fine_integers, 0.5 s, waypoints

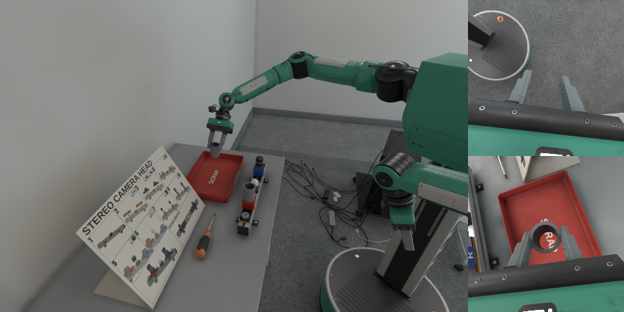R 540 -700 149, 55 32 -77, 50 -87 0, 44. L 421 57 185, -19 37 -91, 89 46 0, 45. Base. Camera 1067 168 744, -50 -68 -54, -81 59 -1
53970,-69982,14949,-27063,-7225,-9786,4377,42124,5691,18476,-14342,-23549,-3142,4488,0,0,0

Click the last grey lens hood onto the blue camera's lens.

54076,-70168,14752,-27030,-7214,-9756,3402,42216,5484,18447,-14326,-23531,-3161,4488,-19,-33,0
